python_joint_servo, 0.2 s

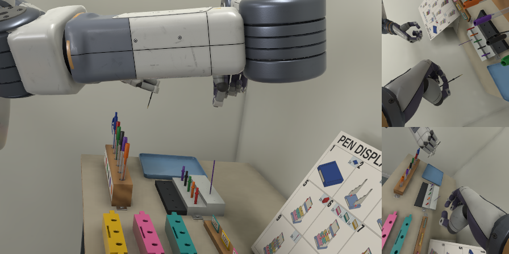R joints 114 62 -103 112 97 -56 10, 525 -205 1053, 0 0 -100, 76 65 0, 3, tips 18 34 106, 18 60 108, 6 44 74, -10 40 66, -21 39 60. L joints 107 47 -118 114 7 -16 17, 621 78 1030, 91 -11 -39, 12 99 1, 0, tips 18 -39 107, 20 -51 108, 7 -44 67, -10 -42 59, -21 -41 54. Torso joints 660. Camera -258 -826 1245, 73 64 -23, 68 -73 13
right.servo_j([1.985, 1.078, -1.804, 1.960, 1.695, -0.985, 0.181])
right.gripper.move(0.003)
right.move_thumb(0.018, 0.034, 0.106)
right.move_index(0.018, 0.060, 0.108)
right.move_middle(0.006, 0.044, 0.074)
right.move_ring(-0.010, 0.040, 0.066)
right.move_little(-0.021, 0.039, 0.060)
left.servo_j([1.865, 0.828, -2.059, 1.988, 0.125, -0.279, 0.293])
left.gripper.move(0.000)
left.move_thumb(0.018, -0.039, 0.107)
left.move_index(0.020, -0.051, 0.108)
left.move_middle(0.007, -0.044, 0.067)
left.move_ring(-0.010, -0.042, 0.059)
left.move_little(-0.021, -0.041, 0.054)
torso.move(0.660)

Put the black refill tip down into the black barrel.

left.servo_j([1.702, 0.872, -1.908, 1.893, -0.034, -0.095, 0.247])
left.move_thumb(0.018, -0.041, 0.105)
left.move_index(0.020, -0.048, 0.106)
left.move_middle(0.007, -0.044, 0.066)
